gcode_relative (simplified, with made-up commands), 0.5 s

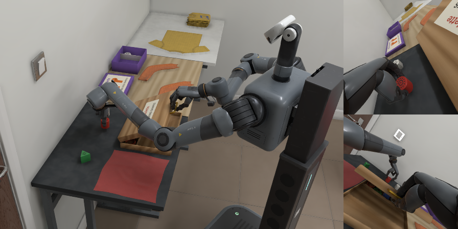R 447 117 161, 39 22 -89, 78 44 45, 3, tips 17 35 124, 24 53 125, 6 55 124, -13 41 65. L 704 316 60, 1 -1 -100, -73 69 -1, 33, tips 17 -21 123, 26 -71 125, 6 -69 124, -13 -42 57. Base. Camera -396 1210 1102, 50 -64 -58, -76 -65 5

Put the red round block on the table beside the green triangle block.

T1 G91 G1 X0.0 Y0.0 Z0.0 A0.0 B0.0 C0.0 S0.6
T2 G91 G1 X-16.2 Y106.8 Z4.6 A-0.4 B-0.3 C14.3 S18.0
